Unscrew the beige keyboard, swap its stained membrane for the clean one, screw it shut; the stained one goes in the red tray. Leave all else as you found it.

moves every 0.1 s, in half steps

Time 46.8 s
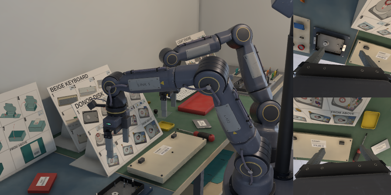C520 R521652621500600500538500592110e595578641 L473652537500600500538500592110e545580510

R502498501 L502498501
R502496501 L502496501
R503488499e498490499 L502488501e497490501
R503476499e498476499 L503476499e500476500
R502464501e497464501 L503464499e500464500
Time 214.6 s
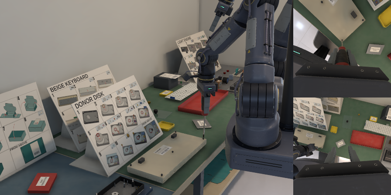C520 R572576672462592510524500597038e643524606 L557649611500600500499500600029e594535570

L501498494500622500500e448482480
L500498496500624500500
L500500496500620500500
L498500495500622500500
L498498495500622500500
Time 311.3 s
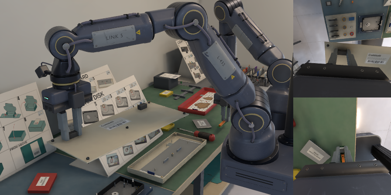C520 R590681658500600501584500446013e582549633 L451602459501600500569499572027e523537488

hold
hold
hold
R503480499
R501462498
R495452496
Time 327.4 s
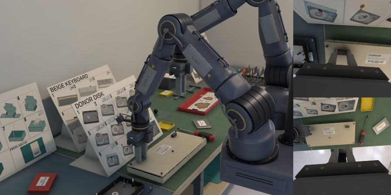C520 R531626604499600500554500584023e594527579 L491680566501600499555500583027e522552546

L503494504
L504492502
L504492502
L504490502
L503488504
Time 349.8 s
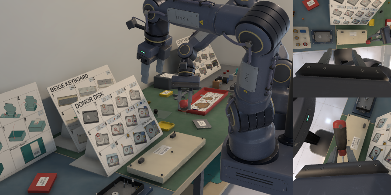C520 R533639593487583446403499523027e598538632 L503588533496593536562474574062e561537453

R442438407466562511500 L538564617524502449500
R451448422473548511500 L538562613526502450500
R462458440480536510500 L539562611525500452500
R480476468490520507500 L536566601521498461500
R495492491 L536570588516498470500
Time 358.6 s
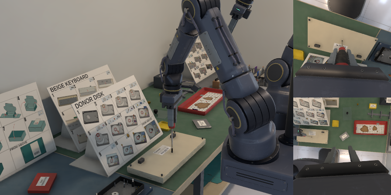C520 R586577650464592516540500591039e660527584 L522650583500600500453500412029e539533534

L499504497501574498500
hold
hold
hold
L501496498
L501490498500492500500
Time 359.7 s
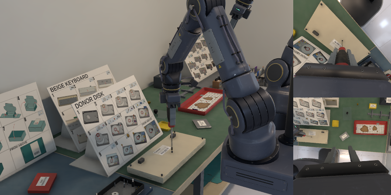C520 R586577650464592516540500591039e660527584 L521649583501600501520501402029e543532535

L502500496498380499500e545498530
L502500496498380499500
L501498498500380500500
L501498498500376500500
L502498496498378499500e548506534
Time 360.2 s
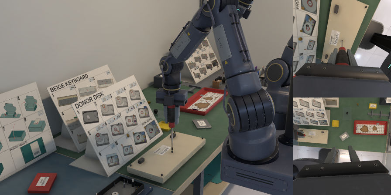C520 R586577650464592516540499591039e660527584 L521649583501600501597500475029e554532542

L502498496498376499500
L501498498500378500500
L501500498500378500500
L500500496500380500500e549518536
L499498497500380500500
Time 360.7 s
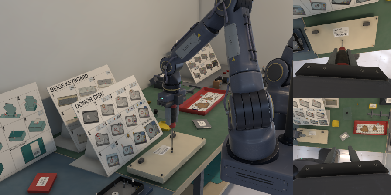C520 R586577650464592516540499591039e660527584 L521649583500600500564499577029e567535551

L502498496500380500500
L502500496500380500500e547530536
L502500496500378500500
L501498498500376500500
L501498498501378498500e542538533
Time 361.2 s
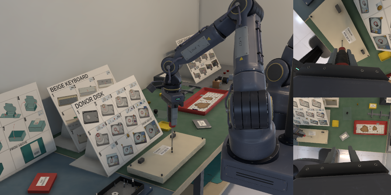C520 R586577650464592516540500591039e660527584 L521649583500600500459500591029e580543560

L501500498501380498500
L501500498500386500500
L501504498500426500500
L501510498500480500500
L500508496500546500500
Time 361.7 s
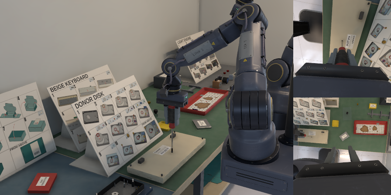C520 R586577650464592516540500591039e660527584 L521650583500600500415500552029e586551566

L501502498500596500500e474472481
L499502497503618499500
L499502497501620498500
L499502497501622498500e457466469
L499502497502626501500
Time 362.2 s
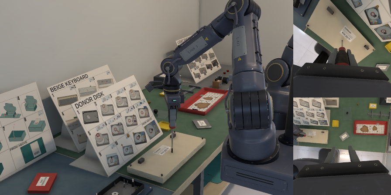C520 R586577650464592516540500591039e660527584 L521650583500600500505500600029e577542560

L502502496502624501500
L499502497501622498500
L499502497501624498500e449478467
L499502497501626498500
L501502498500622500500
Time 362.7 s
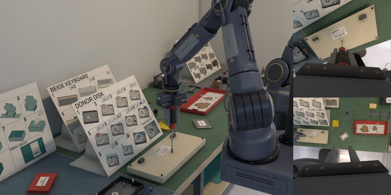C520 R586577650464592516540500591039e660527584 L521650583500600500592500539029e564535550

L501502498500622500500
L502502496501622498500e453490469
L500502496501624498500
L501502498500624500500
L501502498500624500500
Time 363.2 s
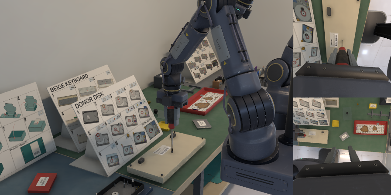C520 R586577650464592516540500591039e660527584 L521650583500600500576500435029e552533542

L502502496500624500500e455500472
L500502496501624498500
L501500498501624498500
L501500498500622500500e460504477
L502500496502620501500
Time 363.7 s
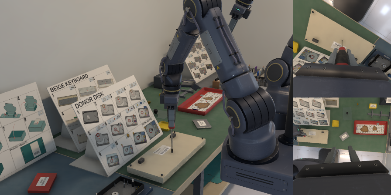C520 R586576650464592516540500591039e660527584 L521651583500600500473500404029e541533535

L502500496502612501500
L501500498500574500500
L501500498500528500500
hold
hold
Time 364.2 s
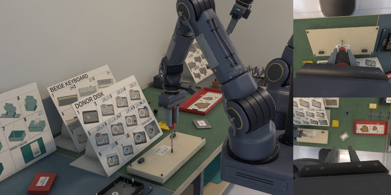C520 R586577650464592516540500591039e660527584 L521651583500600500435500424029e535534532

L501494498
L501490498500492500500
L501492498500450500500e523492508
L501496498500404500500e535492519
L501498498500384500500
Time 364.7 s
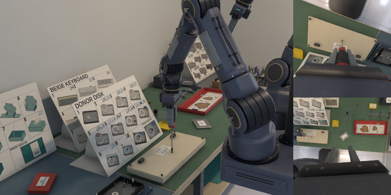C520 R586577650464592516540500591039e660527584 L521650583500600500476500403029e539533533

L501498498500380500500e539494525
L499498497500378500500
L501498498500378500500
L501498498500378500500e545500530
L501498498500378500500
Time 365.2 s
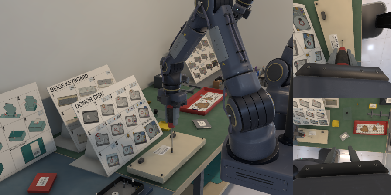C520 R586577650464592516540499591039e660527584 L521650583500600500576500435029e550532540

L501498498500378500500
L500498496500376500500e545506530
L500498496501378498500
L502500496501380498500e546512533
L501500498498380499500
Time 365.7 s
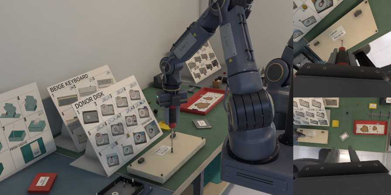C520 R586577650464592516540499591039e660527584 L521650583500600501591499542029e562534548

L501498498498380499500
L501498498500378500500
L502498496500378500500e550524535
L502500496500378500500
L501500498500378500500
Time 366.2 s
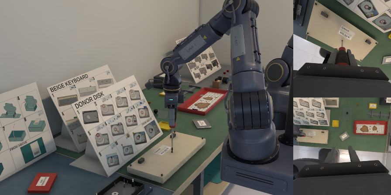C520 R586577650464592516540500591039e660527584 L521650583500600500503500600029e574540557

L502498496500378500500e546534535
L502498496500376500500
L501498498500378500500
L501500498500386500500e535540530
L501506498500426500500
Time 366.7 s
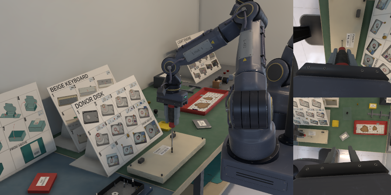C520 R586577650464592516540500591039e660527584 L521650583500600500414500551029e585549565

L501510498500478500500
L500506496500546500500
L500504496502596501500e471468477
L500502496503618499500
L499502497501624498500
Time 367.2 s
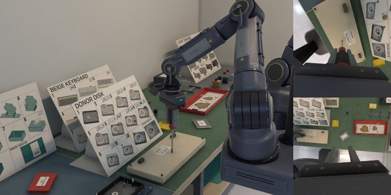C520 R586577650464592516540500591039e660527584 L521651583500600500461500592029e581545563

L499502497500624500500e455466468
L501502498500622500500
L501502498500622500500
L499502497501624498500e450474465
L499502497501622498500
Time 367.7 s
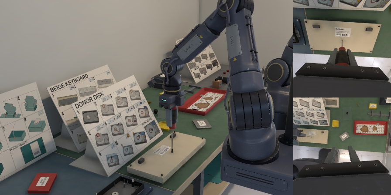C520 R586577650464592516540500591039e660527584 L521651583500600500566500575029e569537554

L499502497501624498500
L501502498500622500500e451484468
L501502498500622500500
L501502498501624498500e453490469
L500502496501622498500
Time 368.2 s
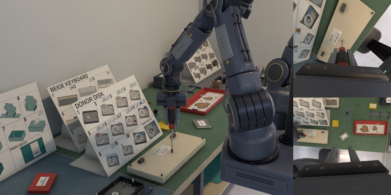C520 R586577650464592516540500591039e660527584 L521651583500600500596500473029e557533546

L502502496503622499500
L502502496500624500500
L501502498500622500500e456500475
L501502498500622500500
L501502498500622500500
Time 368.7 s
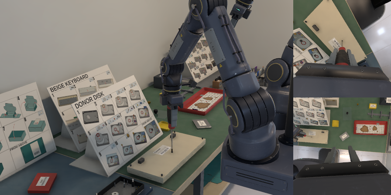C520 R586577650464592516540500591039e660527584 L521651583500600500517500401029e545533538

L502502496501622498500e458506476
L500502496501622498500
L502502496500612500500
L501502498500574500500
hold
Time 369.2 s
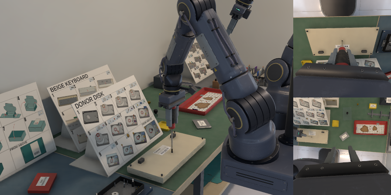C520 R586577650464592516540500591039e660527584 L521651583500600500436500424029e536534532

L499502497501506498500
hold
hold
L501496498
L503490499500490500500
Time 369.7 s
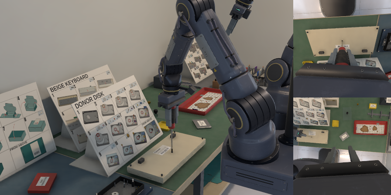C520 R586577650464592516540500591039e660527584 L521650583501600500435501424029e535535532

L501490498500450500500
L501494498500404500500e536490517
L501498498499382502500
L501498498499378502500
L501498498500378500500
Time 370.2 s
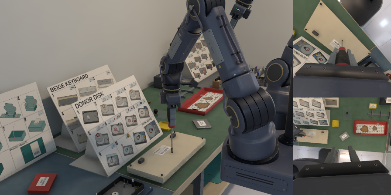C520 R586577650464592516540500591039e660527584 L521650583500600500520500402029e543533536

L500500496500378500500e543496527
L500500496500378500500
L501498498500378500500
L501498498500380500500e545504530
L501498498500378500500
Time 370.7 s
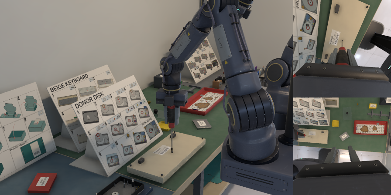C520 R586577650464592516540499591039e660527584 L521650583500600500597500476029e554532543

L502498496501380498500
L502498496501378498500e546512533
L500500496498380499500
L501500498498378499500
L501498498500378500500
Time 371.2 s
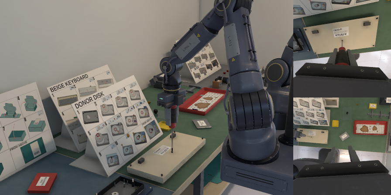C520 R586577650464592516540500591039e660527584 L521650583500600500563500577029e567536552

L502498496500380500500e550524535
L502498496500382500500
L501500498500378500500
L501500498500378500500e544534534
L502498496500380500500
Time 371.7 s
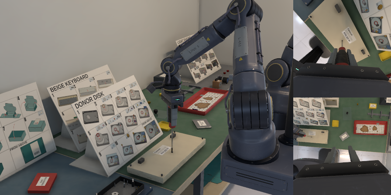C520 R586577650464592516540500591039e660527584 L521650583500600500458500591029e579543561

L504498497500378500500
L501500498500388500500e535538530
L501506498500428500500
L501510498500482500500
L500506496500546500500
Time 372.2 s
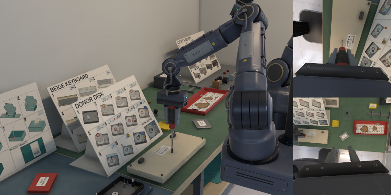C520 R586577650464592516540500591039e660527584 L522651583500600500415500552029e586551566

L500504496501596498500e470470479
L500502496501616498500
L499502497500620500500
L499502497500626500500e454464467
L499502497501624498500
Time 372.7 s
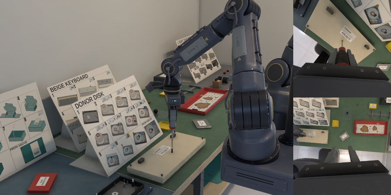C520 R586577650464592516540500591039e660527584 L521651583500600500506500600029e576542559

L499502497501622498500e452472466
L499502497503620499500
L499502497503622499500
L501502498500624500500e451480468
L501502498500622500500
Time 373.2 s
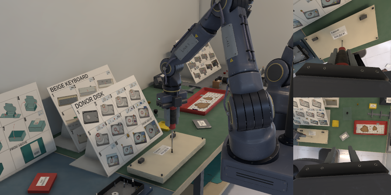C520 R586576650464592516540500591039e660527584 L521651583500600500592500539029e564535550

L501502498500622500500e452488471
L499502497501624498500
L501502498501624498500e452494471
L501502498501624498500
L502502496502624501500
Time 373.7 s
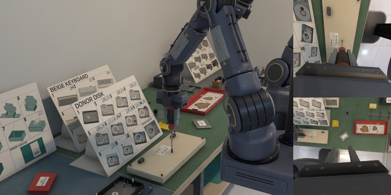C520 R586577650464592516540500591039e660527584 L521651583500600500575500434029e552533542

L502502496502624501500
L501502498500622500500e458504476
L501502498500624500500
L501502498500622500500
L502502496501620498500e460508477
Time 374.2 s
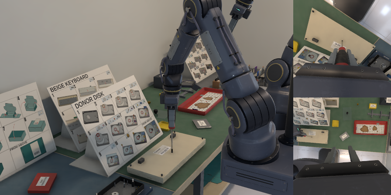C520 R586577650464592516540500591039e660527584 L521651583500600500473500404029e540533535

L500502496501616498500
L502502496500572500500
L501502498500530500500
hold
hold
L502496496
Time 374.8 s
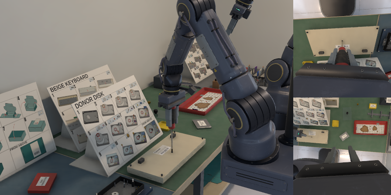C520 R586577650464592516540500591039e660527584 L521651583500600500434500425029e535535532

L502490496500490500500
L501490498500448500500
L501494498500404500500
L501498498500384500500e539490525
L501500498500382500500
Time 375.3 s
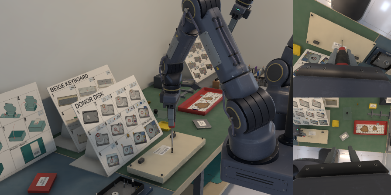C520 R586576650464592516540499591039e660527584 L521650583501600500486500401029e541533534

L499498497500376500500
L499498497500378500500
L501498498500376500500e546500528
L501500498498380499500
L501498498498378499500
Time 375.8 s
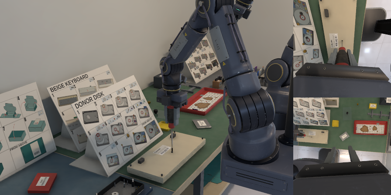C520 R586577650464592516540500591039e660527584 L521650583500600500584500445029e552532541

L502498496500380500500e547504531
L502498496500378500500
L502498496500378500500
L499498497500378500500
L501500498500380500500e550518535
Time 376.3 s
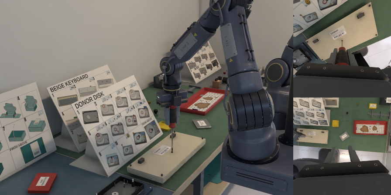C520 R586577650464592516540500591039e660527584 L521650583500600500586500551029e564534549

L502500496500378500500
L502498496500378500500
L502498496500380500500e547528536
L501500498501380498500
L501500498500378500500
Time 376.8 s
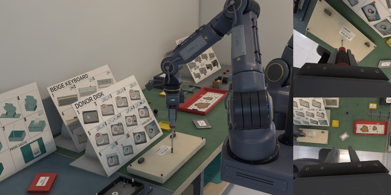C520 R586577650464592516540500591039e660527584 L521650583500600501491499600029e576541559

L501498498500378500500e543538536
L501498498500378500500
L501500498500386500500
L502506496500430500500e519528520
L500510496500482500500
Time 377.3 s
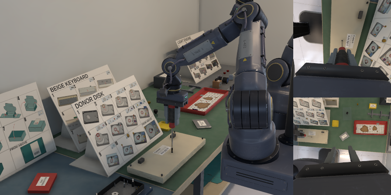C520 R586577651464592516540500591039e660527584 L522650583500600500413500549029e586550566

L500506496500546500500
L499504497500594500500e468470478
L499502497501618498500
L499502497501624498500e457464469
L500502496503622499500
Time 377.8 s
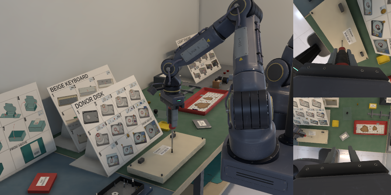C520 R586577650464592516540500591039e660527584 L521651583500600500471500596029e578544561

L502502496502624501500
L501502498500624500500e452472466
L499502497500622500500
L499502497501624498500e449478467
L499502497501622498500
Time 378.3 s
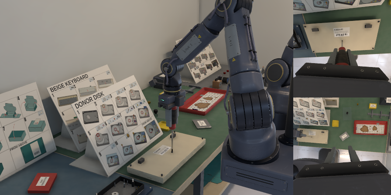C520 R586577650464592516540500591039e660527584 L521651583500600500574500567029e566536552

L501502498500622500500
L501502498500624500500
L501502498501624498500e452492471
L499502497501622498500
L501502498501622498500
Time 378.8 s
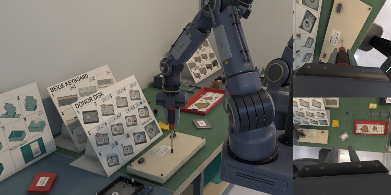C520 R586577650464592516540500591039e660527584 L521651583500600500593500462029e554533544

L501502498500622500500
L502502496502622501500e457500473
L502502496503620499500
L501502498501624498500
L501502498500624500500
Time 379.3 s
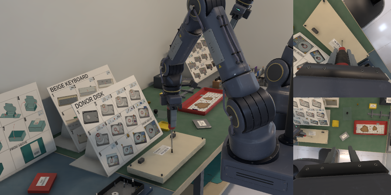C520 R586577650464592516540500591039e660527584 L521651583500600500507500400029e542533536

L502502496500624500500e460508477
L502502496500616500500
L501502498500574500500
L499502497501526498500
hold
